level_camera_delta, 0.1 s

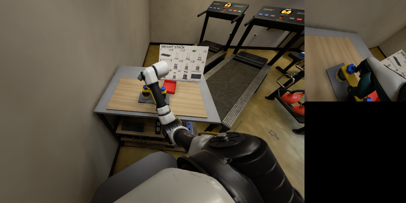R -18 479 531, 1 100 0, -44 0 90, 29, tips 15 16 124, 13 77 125, 7 44 74, -10 40 66, -21 39 59. Base. Head -28 49. Camera 1506, 0 76 64, 100 0 0

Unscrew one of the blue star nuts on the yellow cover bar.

R482500498500505500503t500500500i501506500m500500500r500500499l500500500 B500500500
